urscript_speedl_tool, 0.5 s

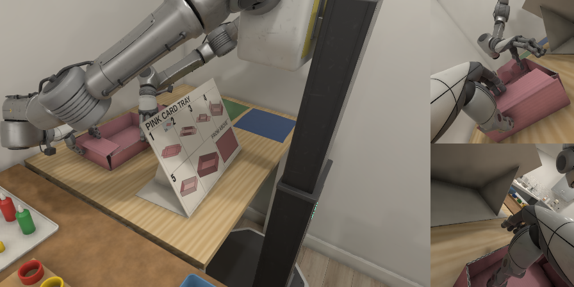R -198 571 925, 3 96 -27, 12 -27 -95, 104, tips 9 -10 133, 25 110 136, 6 113 135, -11 113 132. L -393 562 828, 25 87 43, -43 50 -75, 55, tips 13 -15 135, 25 -86 136, 7 -87 135, -11 -87 131. Base. Camera 630, 4 54 84, 100 -7 0

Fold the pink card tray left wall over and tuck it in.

speedl(in_tool([0.000, -0.013, 0.046, 0.00, 0.00, 0.02]), a=5) # right
rq_move(0) # right
set_thumb([0.000, 0.000, 0.000]) # right
set_index([0.000, 0.000, 0.000]) # right
set_middle([0.000, 0.000, 0.000]) # right
set_ring([0.000, 0.000, 0.000]) # right
speedl(in_tool([0.000, 0.000, 0.000, 0.00, 0.00, 0.00]), a=5) # left
rq_move(120) # left
set_thumb([0.000, 0.000, 0.000]) # left
set_index([0.000, 0.000, 0.000]) # left
set_middle([-0.002, 0.001, -0.001]) # left
set_ring([0.000, 0.000, 0.000]) # left
set_base([0.000, 0.000, 0.000])
